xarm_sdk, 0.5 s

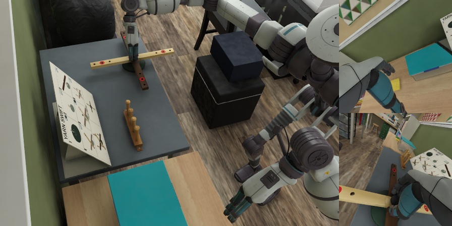R 572 -744 79, 0 0 -100, 55 84 0, 35, tips 21 30 153, 34 86 155, 10 86 155. L 765 234 346, 0 0 -100, -100 0 0, 119, tips 22 14 152, 30 -130 154, 6 -130 154. Base. Camera 1218 364 1210, -40 -47 -78, -82 57 8
right.set_servo_cartesian([572.5, -743.7, 78.7, -179.8, 0.0, 146.8])
right.set_gripper_position(253)
right.move_thumb(21.2, 29.9, 153.3)
right.move_index(34.0, 85.7, 154.6)
right.move_middle(9.6, 85.7, 154.7)
left.set_servo_cartesian([764.7, 234.3, 345.5, 179.8, -0.1, -90.0])
left.set_gripper_position(850)
left.move_thumb(21.5, 13.6, 151.9)
left.move_index(29.9, -129.6, 153.6)
left.move_middle(5.8, -130.1, 154.5)
base.move(0.0, 0.0, 0.0)

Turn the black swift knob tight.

right.set_servo_cartesian([572.4, -746.9, 80.5, -180.0, -0.8, 210.4])
right.set_gripper_position(252)
right.move_thumb(20.4, 29.4, 152.8)
right.move_middle(9.3, 86.5, 154.9)
left.set_servo_cartesian([765.0, 234.6, 345.2, 179.8, -0.1, -90.0])
base.move(0.0, 0.1, 0.0)
